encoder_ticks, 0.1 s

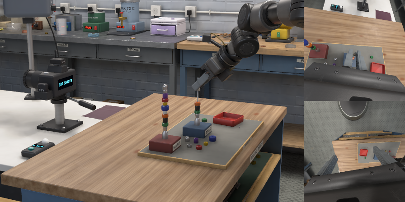R joints 161 1 -141 102 -26 61 -166, 450 -82 386, 0 0 -100, 0 100 0, 110. L joints 103 22 -111 87 -43 -19 -47, 733 116 168, 67 -23 -71, -32 -95 0, 12. Torso joints 754. Camera 486 1609 517, 25 -94 -25, -97 -25 -1
3877,2055,442,3209,1753,2737,161,110,3225,2300,786,3034,1557,1833,1517,12,754

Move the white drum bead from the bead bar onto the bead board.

3875,2055,441,3210,1753,2735,161,110,3270,2297,791,3034,1525,1871,1538,7,755
